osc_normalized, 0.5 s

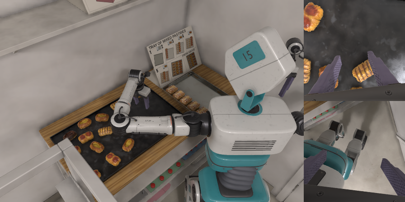R 240 -170 314, -15 13 -98, 15 -98 -16, 128. L 381 469 97, 15 -10 -98, -54 -84 1, 62. Base. Camera -651 423 1183, 70 -1 -72, -1 -100 0

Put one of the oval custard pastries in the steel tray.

[0.000, 0.000, 0.000, 0.000, 0.000, 0.000, -1.00, -0.012, 0.632, -0.151, -0.008, 0.005, 0.131, 0.02, 0.000, 0.000, 0.000]
